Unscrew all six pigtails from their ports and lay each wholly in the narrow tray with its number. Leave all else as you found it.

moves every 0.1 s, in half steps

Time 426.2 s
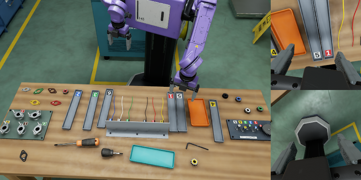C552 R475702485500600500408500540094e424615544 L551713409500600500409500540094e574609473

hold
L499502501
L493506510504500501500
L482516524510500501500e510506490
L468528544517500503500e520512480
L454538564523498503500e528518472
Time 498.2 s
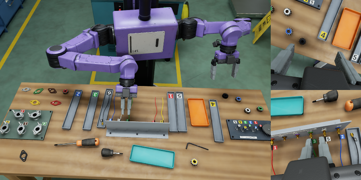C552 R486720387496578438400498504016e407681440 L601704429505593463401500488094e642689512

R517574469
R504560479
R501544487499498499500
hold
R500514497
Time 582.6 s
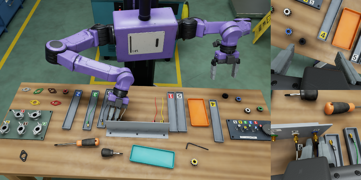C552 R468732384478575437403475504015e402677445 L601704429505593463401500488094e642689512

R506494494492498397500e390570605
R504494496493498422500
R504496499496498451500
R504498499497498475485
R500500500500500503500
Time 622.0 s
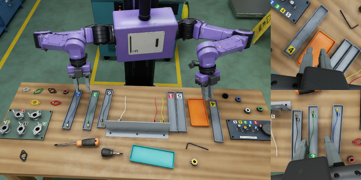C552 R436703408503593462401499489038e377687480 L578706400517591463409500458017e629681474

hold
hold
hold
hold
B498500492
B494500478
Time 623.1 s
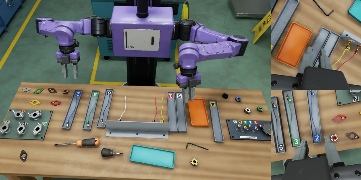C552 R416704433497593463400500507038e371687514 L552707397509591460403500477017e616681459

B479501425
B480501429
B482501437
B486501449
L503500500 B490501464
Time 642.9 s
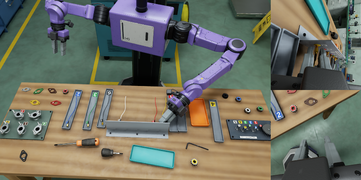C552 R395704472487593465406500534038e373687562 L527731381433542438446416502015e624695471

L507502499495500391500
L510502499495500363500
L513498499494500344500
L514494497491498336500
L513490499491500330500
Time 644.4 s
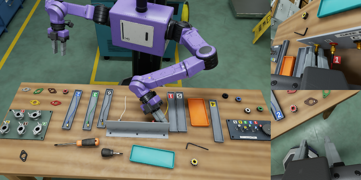C552 R395704471487593465406500534038e373687562 L530731381556550433435576503008e579679438

L490502501506498641500
L490500501508498657500
L490498501506498661500
L490496501506498661500
L490494501506496658500
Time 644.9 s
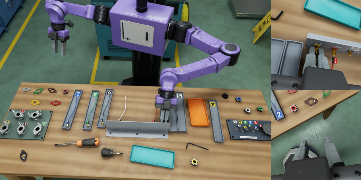C552 R395704472487593465406500534038e373687562 L528732381483576437402482505008e611689455

L490492501508496654500
L494492503506496630500
L497492503503498593500
L499494501503498554500
L500496503502498527510
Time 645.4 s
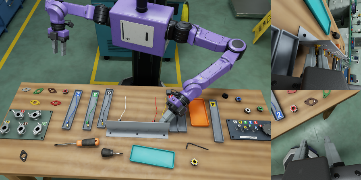C552 R395704471487593465406500534038e373687562 L526731381433542438445417503008e624695471

L501498501501498501507
L504500501500498475500
L504504499498500436500
L506504500497500401500
L508502500495500371500e436472408
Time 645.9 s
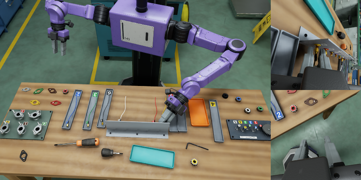C552 R395704471487593465406500534038e373687562 L527731381443555438429430503015e622694468

L513498499494500350500
L514496497492500337500
L513492499492500332500
L513490499489500332500e314438383
L510488499489500335500e306444406
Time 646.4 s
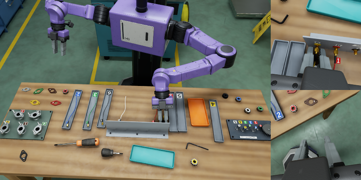C552 R395704471487593465406500534038e373687562 L529732381515576436403524505015e599685445

L507486499491500356500e329458434
L504486499491500393500
L501490499494500432500
L503494500497500463500
L500498500499500493485
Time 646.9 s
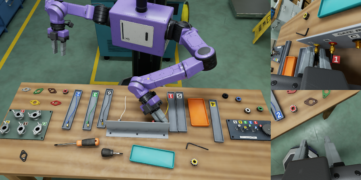C552 R395704471487593465406500534038e373687562 L530731381559546433440580502015e575679437

L499500501500500523500
L497502500503500559500e574516517
L493502501505500600500
L492502500506498633500e660544560
L490500501506498653500
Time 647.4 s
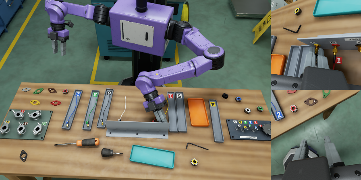C552 R395704472487593465406500534038e373687562 L530731381535567434413550504008e590682441

L490498501506498658500
L490496501506498658500
L490496501506498656500
L490494501508498654500
L493492501508498637500
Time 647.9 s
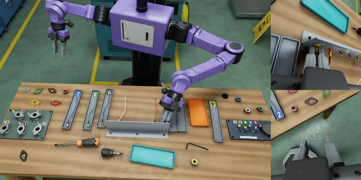C552 R395703472487593465406500534038e373687562 L527731381457566438414449504008e619693463

L496492501506496602500
L499494501505496564500
hold
hold
L501498501500500506500
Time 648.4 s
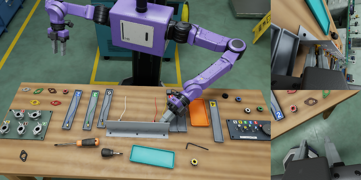C552 R395704471487593465406500534038e373687562 L526731381433542439446416502008e624695471

hold
hold
hold
hold
L501498501499500482510
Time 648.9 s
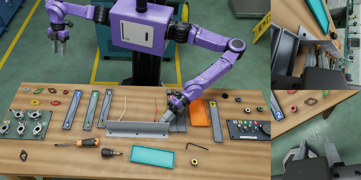C552 R395704471487593465406500534038e373687562 L526731381432541439447415502008e624696471

L504500501497500458507
L504502501497500421500
L506502500495500388500
L510502499495500363500e418468393
L513498499492500346500
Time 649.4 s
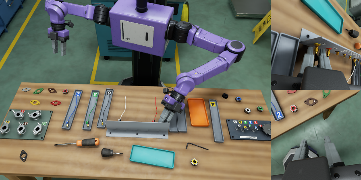C552 R395704471487593465406500534038e373687562 L527732381460567438413451504015e619692463

L513496499492498337500
L513492499489500335500
L511488497489500335500e313444393
L510486499491500342500e312454417
L507486499492500371500
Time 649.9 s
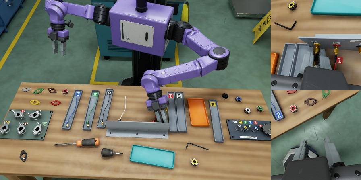C552 R395704471487593465406500534038e373687562 L530732381537566435415552504015e589683440

L503488500494500410500
L501492499496500448500
L501496499497500475485
L500500500499500504500
L497500500502500533500
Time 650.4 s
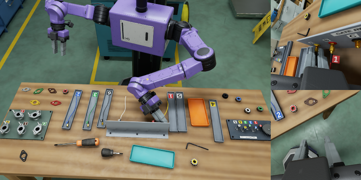C552 R395704471487593465406500534038e373687562 L530731381559545433441581502008e575680436

L496502501503500574500e591522522
L493502501505500615500
L490502501506498644500
L490500501506498658500
L490498501506498661500
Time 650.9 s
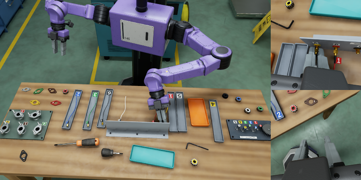C552 R395704472487593465406500534038e373687562 L529731381522573435406533505008e599685445

L490496501506498661500
L490494501506498658500
L490494501508498654500
L494492503506496624500
L497492503505496589500
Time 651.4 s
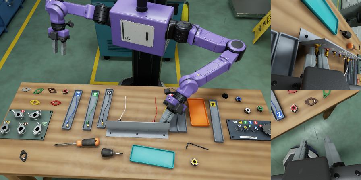C552 R395704472487593465406500534038e373687562 L527731381441552439431428504008e623694468

L499494501503496551500
L500496500503498525510
L501498501501500499507
L504500501500500472500
L504502501498500434500
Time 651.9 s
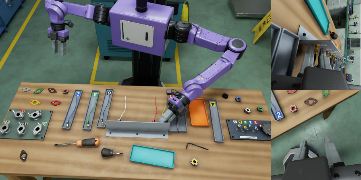C552 R395704472487593465406500534038e373687562 L527730381434542438445417502015e624695471

L506504500495500397500
L508502500494500367500
L513498499492500349500
L514494497492498337500e364440368
L514492497491498330500e331434369
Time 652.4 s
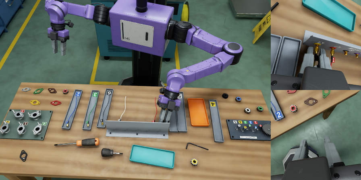C552 R395704471487593465406500534038e373687562 L528732381483576437402482504015e611689455

L513490499489500332500e310438385
L511486497491500336500e306444409
L507484499491502359500e326458437
L506486497492500397500
L501490499494500435500
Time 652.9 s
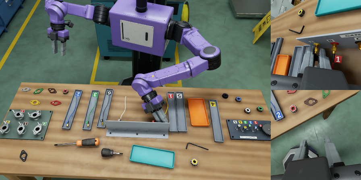C552 R395704471487593465406500534038e373687562 L530731381553553434431573503015e579679438

hold
L500498500499500496485
L497500500502500527500
L497502500503500565500e581518518
L494502500505500606500
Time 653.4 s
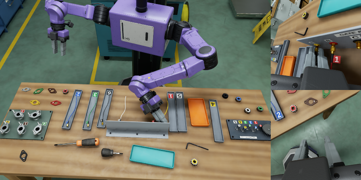C552 R395704471487593465406500534038e373687562 L530731381556549434436577503008e579679437

L492502500506500636500e667546564
L492502500506498656500
L490500499506498661500
L489500500508496660500
L490496499506498644500
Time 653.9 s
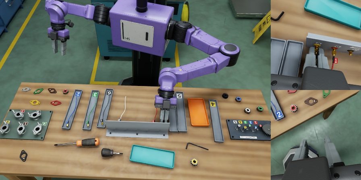C552 R395704472487593465406500534038e373687562 L528732381493577436400495505008e611689454

L493496499506496619500
L496496499505496586500
L497496500502496555500
L499498499502498530512
hold
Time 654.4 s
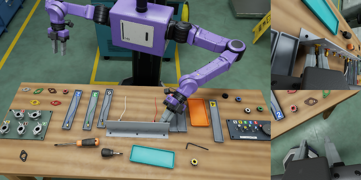C552 R395704471487593465406500534038e373687562 L527731381445556438427432503015e622694467

L501500499500500506500
hold
L501500501
L500500503
L500500508
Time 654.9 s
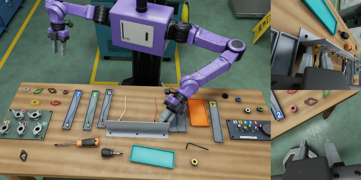C552 R395704471487593465406500534038e373687562 L527731381444555438428430503020e622694468

L500500520
L502500524
L502500524
hold
L500500508
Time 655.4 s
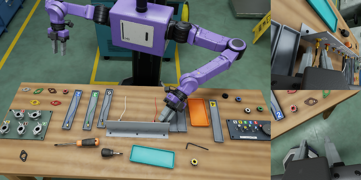C552 R395704471487593465406500534038e373687562 L527731384444555438428430503020e624694470

L500500503500500500480
hold
hold
L500500500
L500500503
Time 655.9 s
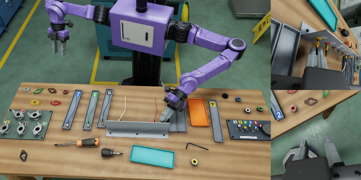C552 R395704471487593465406500534038e373687562 L527731385444555438428430503003e624694471

L500498506
L501498507
hold
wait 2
L500498508501500504500
L500498508501500507500
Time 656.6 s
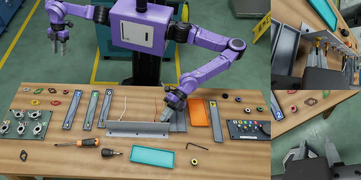C552 R395704471487593465406500534038e373687562 L527731385444555438428430503003e624695471

L500498508501500513500
L500498508501500516500
hold
L501498510
hold
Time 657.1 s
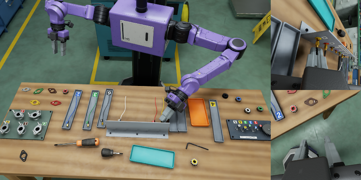C552 R395704471487593465406500534038e373687562 L527731385440550438434425503003e625695472

hold
hold
L500498506
L500500500501500501512
hold
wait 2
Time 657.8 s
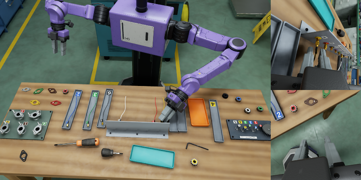C552 R395704472487593465406500534038e373687562 L527731385440550438435424502015e625695472

L500500497500500497500
L499500499500502492500
L500500497499502482500
L503500492498500462500
L504500484497500438500
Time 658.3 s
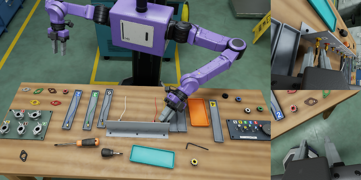C552 R395704471487593465406500534038e373687562 L527731384444555438429430503015e624694470

L504500482495500411500e443476418
L507500482495500388500e420470399
L508502486495500374500
L510500490494500373500
L508496494494500390500
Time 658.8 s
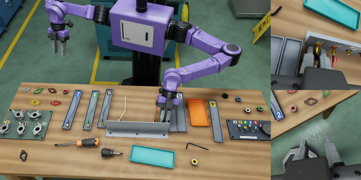C552 R395704471487593465406500534038e373687562 L528732381490577437401491505015e609689453

L507494496494498412500
L504494499496498439500
L503496500496498462500
L501498501498500479500e473500485
L500500500499500493485
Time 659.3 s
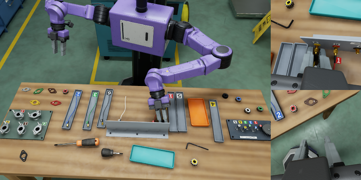C552 R395704471487593465406500534038e373687562 L529731381522572435405532504015e596684444

L500500500501500516500
L497500500502500544500
L494502500505500583500
L493500499506500616500
L490498499508500637500
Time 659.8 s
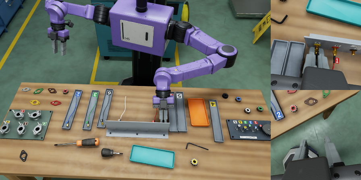C552 R395704472487593465406500534038e373687562 L528731381496577436400499505008e607688451

L490496499506498639500
L493494499503500616500
L494496497502500586500
L497496497500500551500
L497498497500500528512
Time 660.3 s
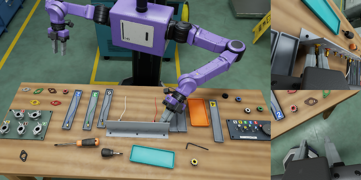C552 R395704472487593465406500534038e373687562 L527731381447558438424435503008e622694467

hold
hold
hold
hold
L501500501
L501500504
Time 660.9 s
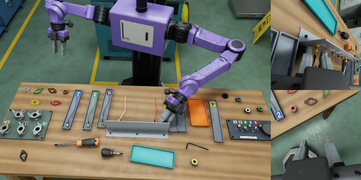C552 R395704471487593465406500534038e373687562 L527731381444555438428430503020e622694468

L500500514
L502498524
L500498525
L502500521
L500500511
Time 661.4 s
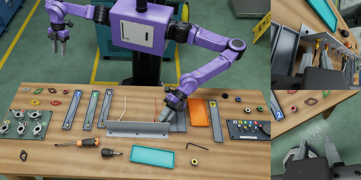C552 R395704471487593465406500534038e373687562 L527731384444555438428430503020e624694470

L500500506500500500480
hold
L500500500
hold
hold
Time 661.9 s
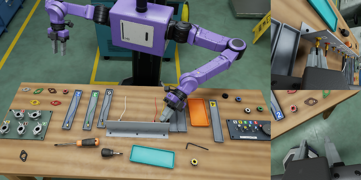C552 R395704471487593465406500534038e373687562 L527731385444555438428430503003e624695470

L500500503
L501500507
hold
hold
L500498503
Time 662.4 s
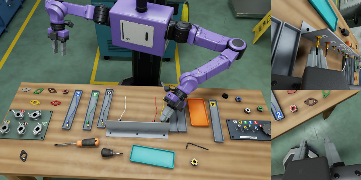C552 R395704471487593465406500534038e373687562 L527731386444555438428430503003e624695471

hold
hold
hold
L500492506501500499500
L500480508503502494500
L501458513507502487500
